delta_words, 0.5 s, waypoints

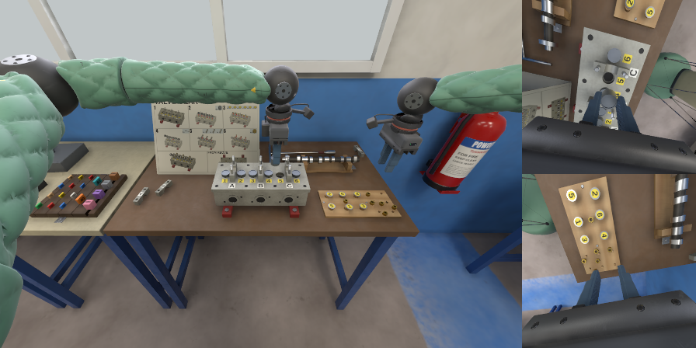R 389 381 506, 0 100 0, -3 0 100, 32. L 45 355 512, -1 100 -1, 0 -1 -100, 27. Base. Head 0 39. Camera 532, 0 64 77, 100 0 0

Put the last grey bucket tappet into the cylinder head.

R left 1 L right 17 down 34 away 5 tipaway 0 close 27 B500500500
